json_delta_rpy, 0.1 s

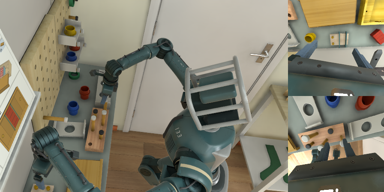R 498 -138 167, 14 4 -99, 27 -96 0, 42. L 511 328 243, 0 0 -100, 0 100 0, 110. Base. Camera 228 693 1133, 6 -69 -72, -94 -28 18

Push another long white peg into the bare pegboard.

{"right": {"position": {"x": -1.2, "y": -5.6, "z": -0.9}, "rotation": {"roll": -0.6, "pitch": 1.9, "yaw": -0.5}}}
